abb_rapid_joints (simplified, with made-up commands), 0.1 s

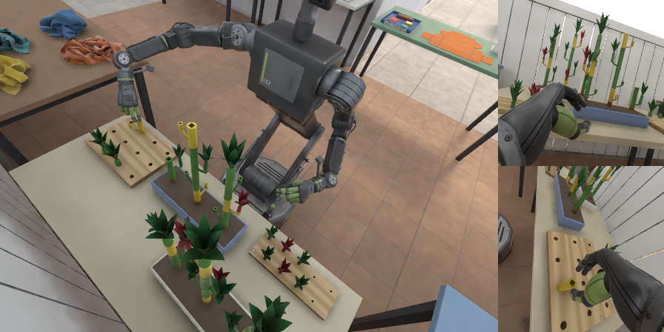R joints 17 71 -20 79 108 -67 -69, 426 -465 106, 1 1 -100, 57 82 1, 37, tips 15 21 125, 24 73 126, 6 73 125, -10 40 66, -21 39 60. L joints -43 0 22 110 129 -50 -71, 269 213 74, 57 -74 -35, -76 -32 -56, 28, tips 14 -25 125, 24 -68 125, 6 -69 125, -10 -41 66, -21 -40 59. Torso joints 358. Base. Camera 801 367 872, -53 -31 -79, -64 76 13
T_ROB_R: MoveAbsJ [16.8,71.4,-20.2,78.7,107.8,-67.0,-68.9], v10, fine, tool0;
T_ROB_R: g_MoveTo 36.7;
T_ROB_R: Set_thumb [14.8,21.0,124.6];
T_ROB_R: Set_index [24.1,72.5,125.8];
T_ROB_R: Set_middle [5.9,72.9,125.2];
T_ROB_R: Set_ring [-9.8,39.9,66.0];
T_ROB_R: Set_little [-21.2,38.7,59.8];
T_ROB_L: MoveAbsJ [-43.5,0.4,21.9,110.5,128.8,-50.3,-70.8], v10, fine, tool0;
T_ROB_L: g_MoveTo 28.3;
T_ROB_L: Set_thumb [14.5,-25.1,124.6];
T_ROB_L: Set_index [24.1,-68.1,124.9];
T_ROB_L: Set_middle [6.1,-68.6,125.2];
T_ROB_L: Set_ring [-9.8,-40.6,66.3];
T_ROB_L: Set_little [-21.5,-39.5,59.3];
Set_torso [358.3];
Set_base [0.0,0.0,0.0];

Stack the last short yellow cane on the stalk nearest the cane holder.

T_ROB_R: MoveAbsJ [16.7,71.2,-20.4,78.5,107.5,-66.7,-69.0], v40, fine, tool0;
T_ROB_R: g_MoveTo 37.0;
T_ROB_R: Set_thumb [14.7,21.1,124.6];
T_ROB_R: Set_ring [-9.9,40.2,65.4];
T_ROB_R: Set_little [-20.9,38.7,59.8];
T_ROB_L: g_MoveTo 28.4;
T_ROB_L: Set_thumb [14.5,-24.6,124.2];
T_ROB_L: Set_index [24.1,-68.5,124.9];
T_ROB_L: Set_middle [6.2,-69.4,125.2];
T_ROB_L: Set_ring [-9.8,-40.6,65.9];
T_ROB_L: Set_little [-21.3,-39.5,59.0];
Set_base [0.1,-0.1,0.0];
